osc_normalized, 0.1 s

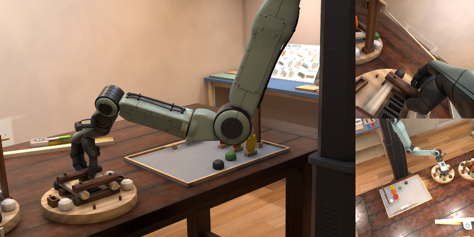R 597 287 1000, 3 2 -100, 100 -9 3, 41, tips 19 26 148, 31 86 150, 8 86 150, -14 48 79. Base. Camera -618 1059 1504, 70 -67 -25, -70 -71 -5

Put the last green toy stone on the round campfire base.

[0.000, 0.000, 0.012, 0.000, 0.000, 0.000, 0.29, 0.000, 0.000, 0.000, 0.000, 0.000, 0.000, 0.000, 0.000, 0.000, 0.000, 0.000, 0.000, 0.000, 0.000, 0.000]
